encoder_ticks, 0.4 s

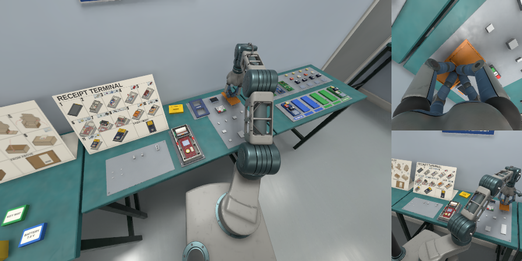R joints 26 -21 46 54 -1 79 -117, 710 -118 61, 0 0 -100, -39 92 0, 20, tips 0 -19 158, 11 0 154, 0 20 158, -11 0 154. Torso joints 476. Base. Camera 14 158 636, 59 -4 -81, -6 -100 0
2345,1811,2573,2668,2037,2949,717,20,0,-19,158,11,0,154,0,20,158,-11,0,154,476,0,0,2048

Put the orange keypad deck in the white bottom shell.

2429,1622,2398,2926,2057,2871,810,5,0,-12,155,11,0,154,0,11,154,-11,0,154,477,0,0,2048
